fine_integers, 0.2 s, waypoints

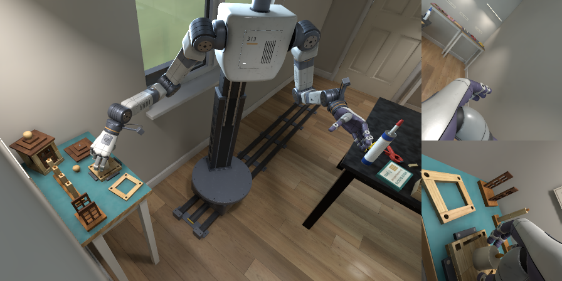R 284 -666 44, -1 -37 -93, 94 -32 12, 51, tips 15 14 124, 24 79 125, 6 80 126, -10 41 61, -21 39 55. L 528 206 319, 69 -71 -13, -72 -69 -1, 96, tips 15 12 123, 21 -106 124, 4 -106 125, -13 -107 122, -28 -104 102. Base. Camera 971 -423 815, -68 21 -70, 22 97 8
28380,-66622,4371,23132,16138,-3220,5100,1481,1357,12414,2369,7939,12535,613,7974,12569,-1034,4110,6123,-2141,3911,5530,52825,20618,31928,18794,-8082,16499,9600,1502,1195,12310,2112,-10564,12424,397,-10618,12530,-1257,-10690,12154,-2816,-10436,10223,0,0,0

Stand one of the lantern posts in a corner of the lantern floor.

28382,-66622,5671,23128,16134,-3213,5047,1493,1354,12415,2370,7998,12536,611,7941,12564,-1033,4097,6257,-2141,3911,5730,52824,20615,31929,18794,-8082,16499,9600,1502,1195,12310,2112,-10562,12425,397,-10616,12531,-1257,-10692,12153,-2815,-10435,10223,1,0,-1
